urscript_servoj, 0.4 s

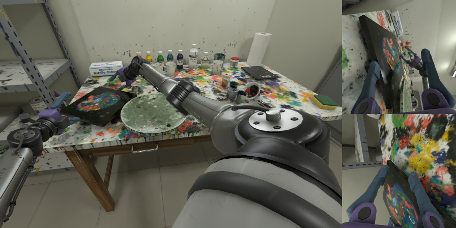R joints 65 35 -26 34 -108 52 50, 774 -493 830, 77 23 -59, -58 -12 -81, 50. L joints 61 -21 -40 30 -85 19 18, 702 -224 855, 57 -81 -12, 6 -10 99, 100. Torso joints 100. Camera 92 -70 1202, 47 -64 -62, -81 -59 0
servoj([1.1356, 0.6072, -0.4608, 0.5874, -1.8886, 0.9065, 0.8811]) # right
rq_move(128) # right
servoj([1.0571, -0.3580, -0.6920, 0.5233, -1.4777, 0.3333, 0.3130]) # left
rq_move(0) # left
set_torso([0.100])

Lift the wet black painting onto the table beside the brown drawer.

servoj([0.9876, 0.6806, -0.4352, 0.7684, -1.8536, 0.8960, 0.9377]) # right
servoj([0.9595, -0.3206, -0.7852, 0.6672, -1.5492, 0.2624, 0.4310]) # left
